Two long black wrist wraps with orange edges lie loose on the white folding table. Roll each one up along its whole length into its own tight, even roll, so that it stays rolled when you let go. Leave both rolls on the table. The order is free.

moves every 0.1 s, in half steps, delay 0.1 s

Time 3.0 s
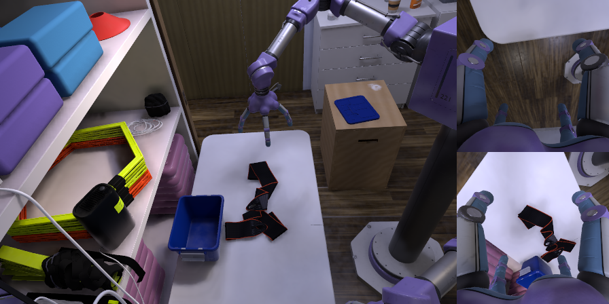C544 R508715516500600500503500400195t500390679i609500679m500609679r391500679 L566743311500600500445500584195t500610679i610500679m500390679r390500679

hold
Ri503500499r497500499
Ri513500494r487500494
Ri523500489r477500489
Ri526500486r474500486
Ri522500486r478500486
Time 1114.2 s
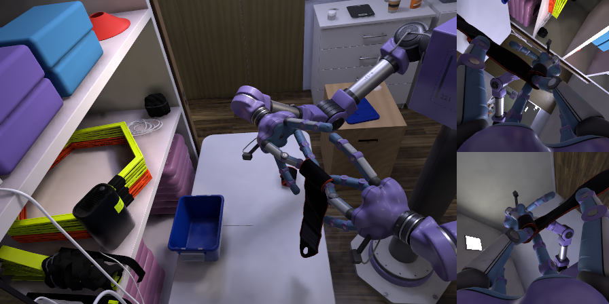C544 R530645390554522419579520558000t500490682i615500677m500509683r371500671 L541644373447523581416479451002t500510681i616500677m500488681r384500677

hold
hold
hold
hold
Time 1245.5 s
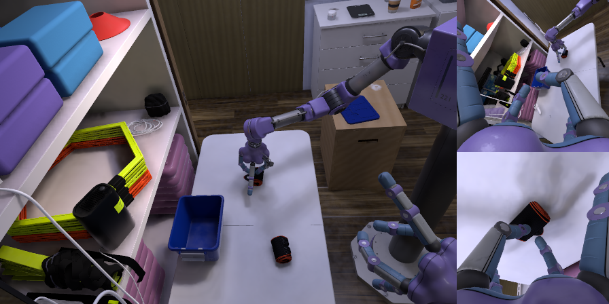C544 R488766498487599502402487515020t500480679i644500660m500520679r354500658 L553642337447523581584508553024t500522679i646500657m500478679r354500658

R468500505
R474500506t500499500
R482500503
hold
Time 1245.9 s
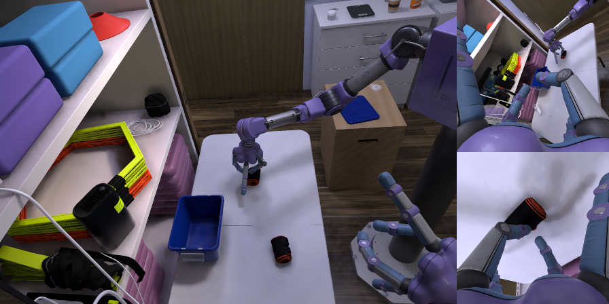C544 R481766499487599502402487515019t500481679i644500660m500520679r354500658 L553642337447523581584508553024t500522679i646500657m500478679r354500658

hold
hold
R496506504
R490510505
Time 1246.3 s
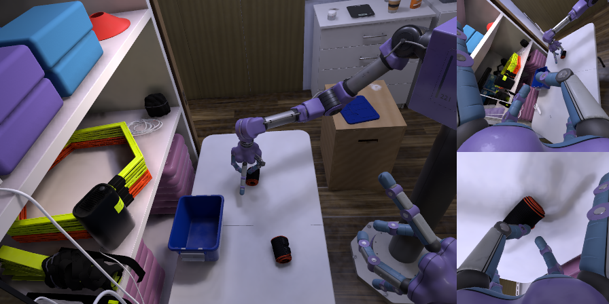C544 R480766499487599502402486515020t500480679i644500660m500520679r354500658 L553642337447523581584508553024t500522679i646500657m500478679r354500658

R486510505
R484506503
R488500503
R494492500
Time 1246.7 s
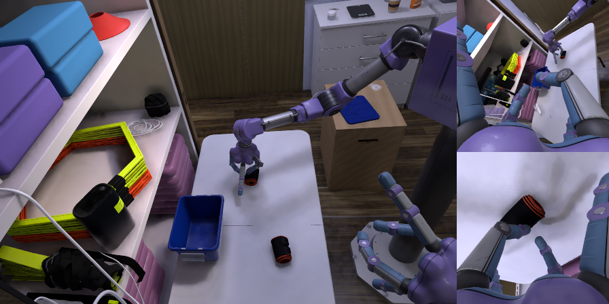C544 R478768500487599502402486515020t500480679i644500660m500520679r354500658 L553642337447523581584508553024t500522679i646500657m500478679r354500658

R502480500
R510474497
R526482496
R540492493
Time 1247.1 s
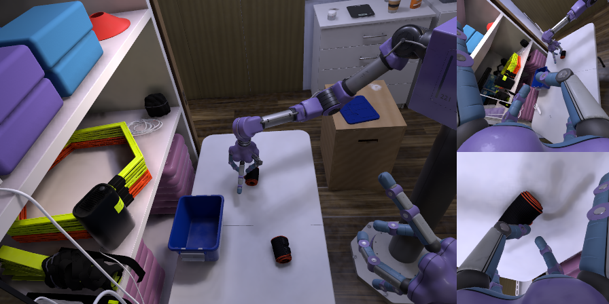C544 R478765500486599502402486515020t500480679i644500660m500520679r354500658 L553642337447523581584508553024t500522679i646500657m500478679r354500658

R546502492
R542510493
R526518496
R510520499
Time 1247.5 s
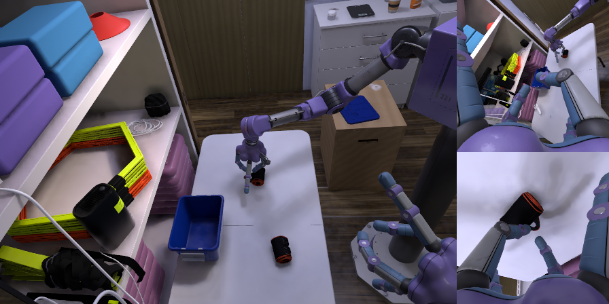C544 R486764499486599503402486515020t500480679i644500660m500520679r354500658 L553642337447523581584508553024t500522679i646500657m500478679r354500658

R496516500
R486508501
R478500504
R474496504
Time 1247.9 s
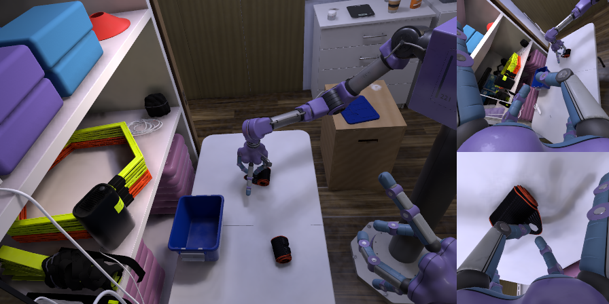C544 R486768499487599502402486515020t500480679i644500660m500520679r354500658 L553642337447523581584508553024t500522679i646500657m500478679r354500658

R476496504
R478496504
R484498503
R490500503
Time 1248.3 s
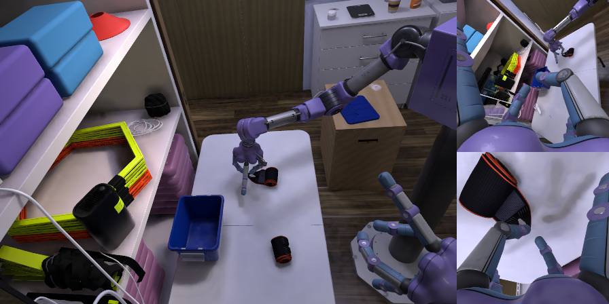C544 R481767500487599502402487515020t500480679i644500660m500520679r354500658 L553642337447523581584508553024t500522679i646500657m500478679r354500658

R496500500
R498500500
hold
hold
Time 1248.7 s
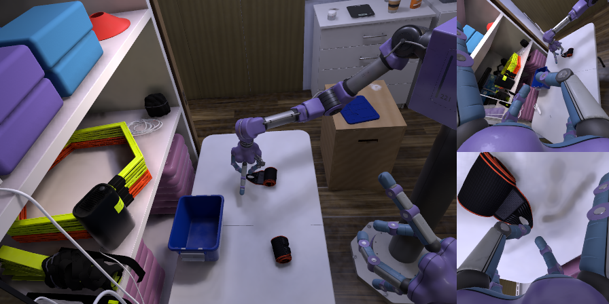C544 R480767500487599502402486515020t500480679i644500660m500520679r354500658 L553642337447523581584508553024t500522679i646500657m500478679r354500658

R520480498500502500500t500498500m500502500
R542462495500504500500
R565458489
R583466483
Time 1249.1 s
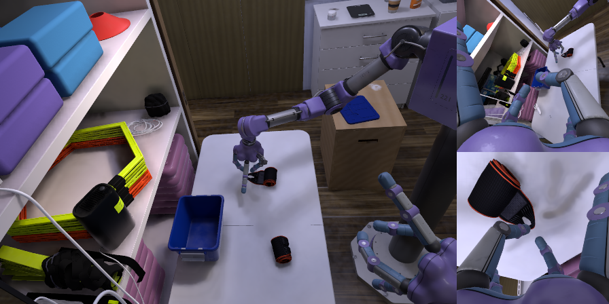C544 R484763500486599503402486517023t500479679i644500660m500521679r354500658 L553642337447523581584508553024t500522679i646500657m500478679r354500658

R601478484
R611490481
R613504481
R605514482
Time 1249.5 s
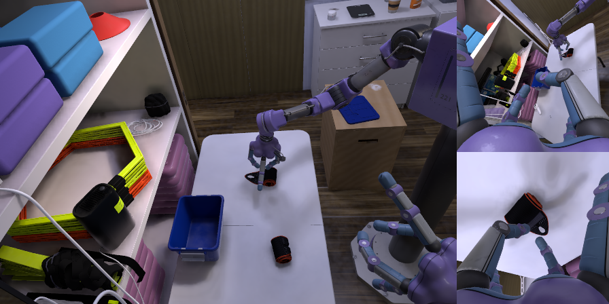C544 R504758496485599503403485517024t500478679i644500660m500522679r354500658 L553642337447523581584508553024t500522679i646500657m500478679r354500658

R581524486
R553534490
R526540496
R508538499
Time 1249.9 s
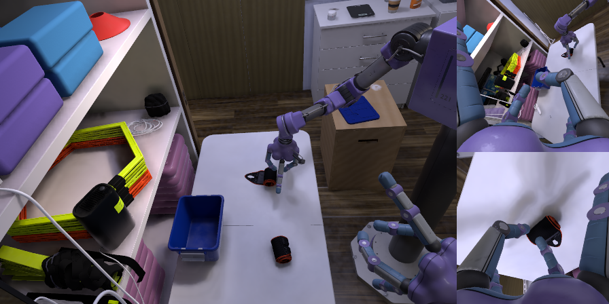C544 R521762493486599503403485517024t500478679i644500660m500522679r354500658 L553642337447523581584508553024t500522679i646500657m500478679r354500658

R496532500
R488524501
R484510503
R482498503
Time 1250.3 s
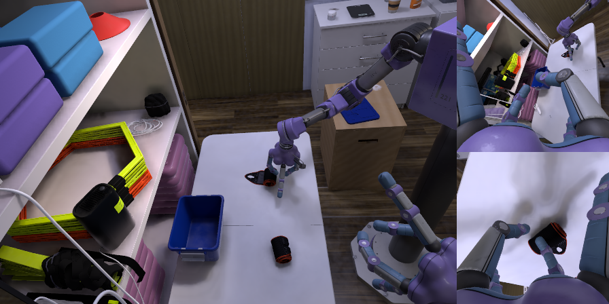C544 R521769493487599503402486517024t500478679i644500660m500522679r354500658 L553642337447523581584508553024t500522679i646500657m500478679r354500658

R474492504
R466492505
R462494507
R462496507
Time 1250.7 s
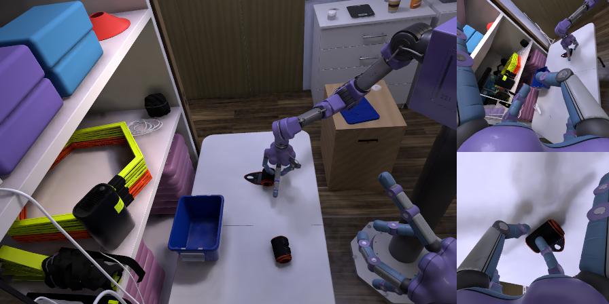C544 R516768494487599503402487517024t500478679i644500660m500522679r354500658 L553642337447523581584508553024t500522679i646500657m500478679r354500658

R462498507
R464500507
R464504507
R462504505
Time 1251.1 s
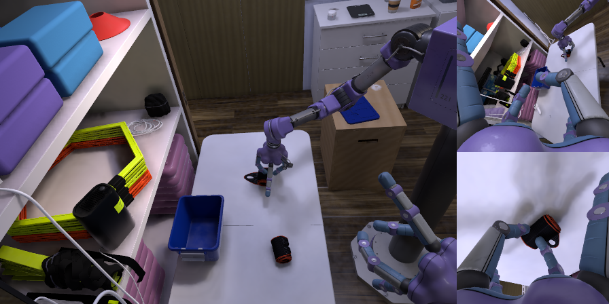C544 R508768495487599503402487517024t500478679i644500660m500522679r354500658 L553642337447523581584508553024t500522679i646500657m500478679r354500658

R462504505
R464500507
R464494507500500504500
R464488507501500508500
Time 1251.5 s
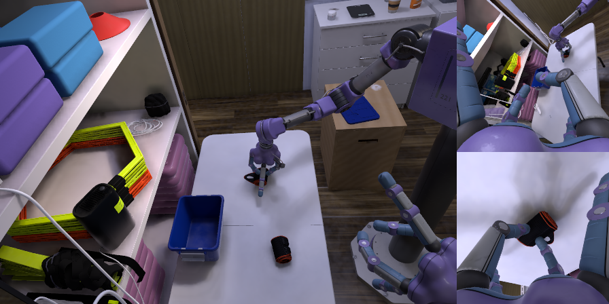C544 R501769496487599503402487517024t500478679i644500660m500522679r354500658 L553642337447523581584508553024t500522679i646500657m500478679r354500658

R468486505504500524500
R472488504507500542500
R478490504508500554500
R478492504509500558500
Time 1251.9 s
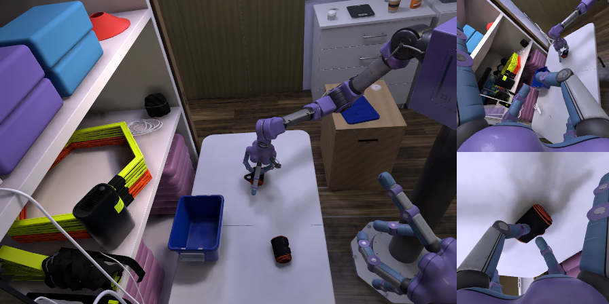C544 R492766498472596505406471516024t500478679i644500660m500522679r354500658 L553642337447523581584508553024t500522679i646500657m500478679r354500658

R476496504508500552500
R474500504507500542500
R470502504504500524500
R468504505501500510500
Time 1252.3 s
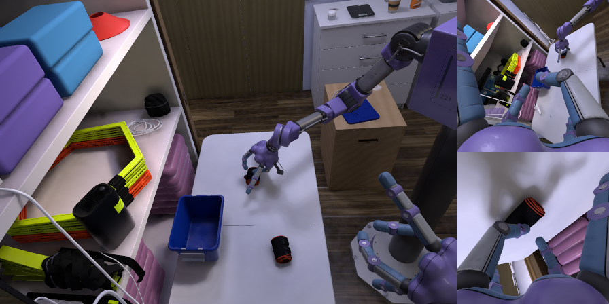C544 R487764499443582510420442514024t500478679i644500660m500522679r354500658 L553642337447523581584508553024t500522679i646500657m500478679r354500658

R462504507
R462506507
R462504507
R466506507
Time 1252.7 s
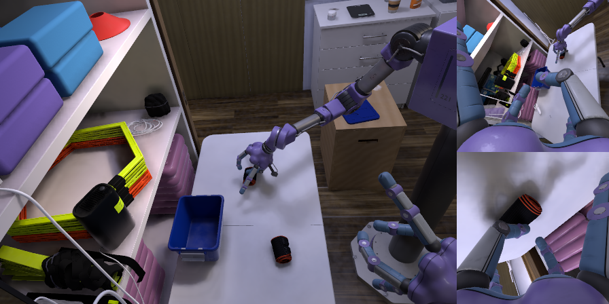C544 R478765500437577511424436514024t500478679i644500660m500522679r354500658 L553642337447523581584508553024t500522679i646500657m500478679r354500658

R472504504
R480502504
R488500501
hold
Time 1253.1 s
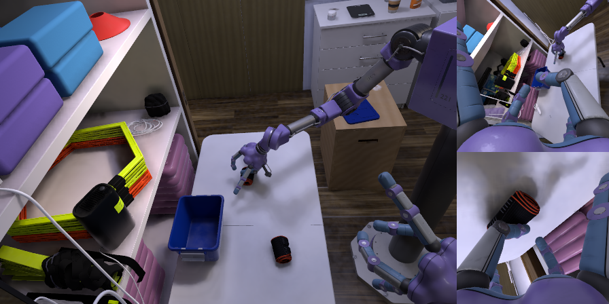C544 R472766501437577511424436514024t500478679i644500660m500522679r354500658 L553642337447523581584508553024t500522679i646500657m500478679r354500658

hold
hold
R494502502
R484502503
R474504504
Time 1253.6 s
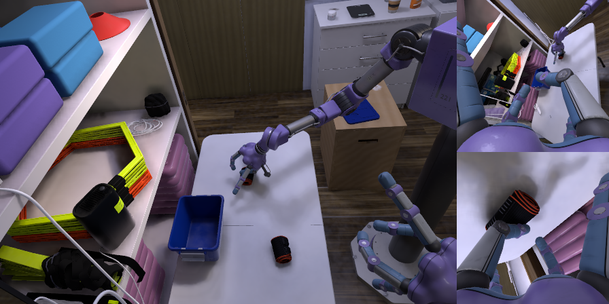C544 R471766502437577511424436514024t500478679i644500660m500522679r354500658 L553642337447523581584508553024t500522679i646500657m500478679r354500658

R466504505
R464506507
R466504507
R474504504
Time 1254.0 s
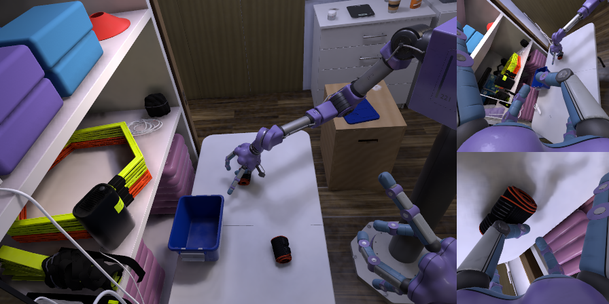C544 R464767503437577511424436514024t500478679i644500660m500522679r354500658 L553642337447523581584508553024t500522679i646500657m500478679r354500658

R480504504
R488506501
R496510500
R500510500
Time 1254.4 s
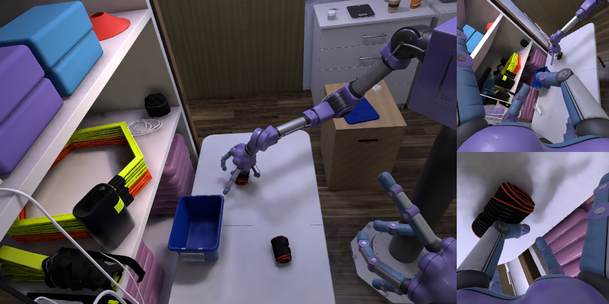C544 R460768504437577511424436514024t500478679i644500660m500522679r354500658 L553642337447523581584508553024t500522679i646500657m500478679r354500658

R500508500
hold
hold
R502496500
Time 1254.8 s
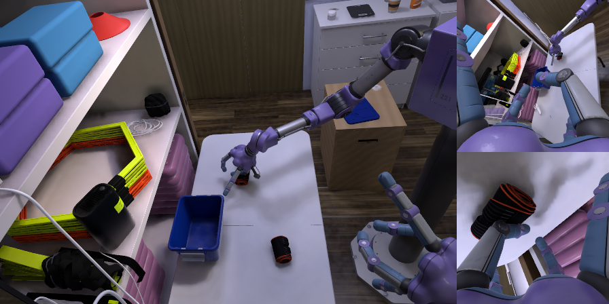C544 R460769503437577511424436514024t500478679i644500660m500522679r354500658 L553642337447523581584508553024t500522679i646500657m500478679r354500658

R502494500
R500492502
R498490502
R500490500
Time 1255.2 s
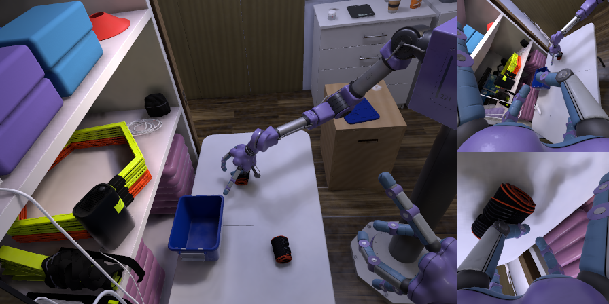C544 R460768504437577511424436514024t500478679i644500660m500522679r354500658 L553642337447523581584508553024t500522679i646500657m500478679r354500658

R500492498
R500494500
R500494500
R500494500
